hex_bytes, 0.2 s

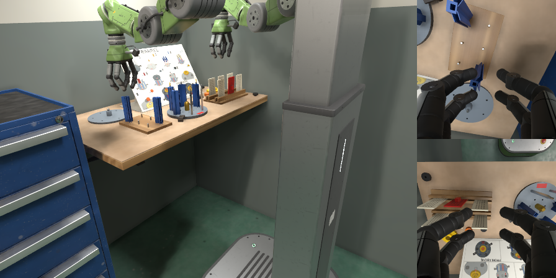R 57 144 1309, -1 100 0, -62 -1 -79, 38, tips 18 -27 147, 18 27 146, -18 27 147, -18 -27 146. L -328 213 1027, 0 100 -1, -45 0 -89, 26, tips 18 21 146, 18 -21 147, -18 -21 147, -18 21 147. Base. Camera 1179, -2 40 92, 100 4 0

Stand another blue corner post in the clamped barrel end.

8017FA800800800800B338008008008008008008008008008008008007C574A85E7EE7FF9F9CA5800800800800800800800800800800800800800800800
